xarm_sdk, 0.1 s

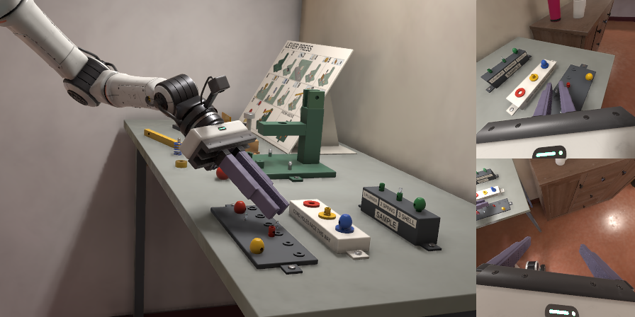R 285 -359 319, 43 -3 -90, -16 -99 -4, 128. L 584 78 42, 67 -47 -57, -58 -82 0, 17. Base. Camera 530 -786 325, -1 97 -24, 100 2 6
right.set_servo_cartesian([284.5, -359.1, 318.8, -177.6, -25.7, -10.1])
right.set_gripper_position(850)
left.set_servo_cartesian([583.8, 77.7, 42.2, -179.7, -55.0, -35.3])
left.set_gripper_position(116)
base.move(0.0, 0.0, 0.0)

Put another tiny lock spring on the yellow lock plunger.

right.set_servo_cartesian([284.6, -359.1, 318.8, -177.5, -25.7, -10.1])
left.set_servo_cartesian([585.8, 77.3, 34.2, -179.7, -55.0, -35.3])
base.move(-0.2, 0.0, 0.0)
